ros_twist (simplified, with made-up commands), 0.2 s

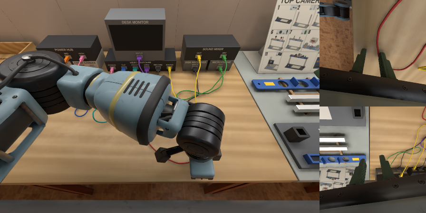R 464 -388 233, 25 7 -97, -26 97 0, 32. L 319 -112 17, 0 -20 -98, 100 -6 1, 30. Base. Head 0 53. Camera 211 0 431, 60 0 -80, 0 -100 0

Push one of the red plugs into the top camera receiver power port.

right_twist: {linear: {x: 0.000, y: 0.000, z: 0.000}, angular: {x: 0.00, y: 0.00, z: 0.00}}
right_gripper: {position: 0.032}
left_twist: {linear: {x: 0.000, y: 0.000, z: 0.000}, angular: {x: 0.00, y: 0.00, z: 0.00}}
left_gripper: {position: 0.036}
cmd_vel: {linear: {x: 0.000, y: 0.000}, angular: {z: 0.00}}
head: {pan: 0.00, tilt: 0.00}
